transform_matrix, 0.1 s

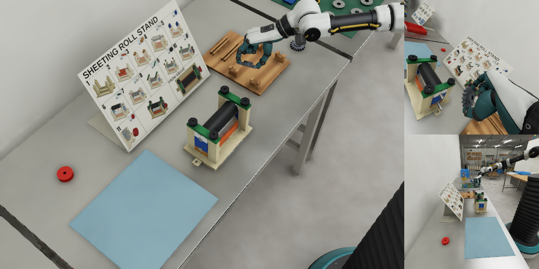R 473 -567 199, 29 16 -94, 95 -15 26, 30, tips 13 16 124, 15 76 125, 6 45 63, -10 43 56, -22 42 50. Base. Camera 653 416 1233, -2 -57 -82, -100 4 0
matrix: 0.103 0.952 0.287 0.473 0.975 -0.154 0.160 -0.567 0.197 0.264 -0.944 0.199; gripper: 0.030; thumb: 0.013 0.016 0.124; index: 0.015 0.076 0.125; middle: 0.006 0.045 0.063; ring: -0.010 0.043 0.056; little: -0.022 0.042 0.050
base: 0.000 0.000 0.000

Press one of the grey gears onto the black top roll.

matrix: 0.171 0.930 0.326 0.473 0.922 -0.267 0.279 -0.564 0.346 0.254 -0.903 0.190; gripper: 0.015; thumb: 0.016 0.038 0.120; index: 0.018 0.056 0.121; ring: -0.011 0.043 0.056
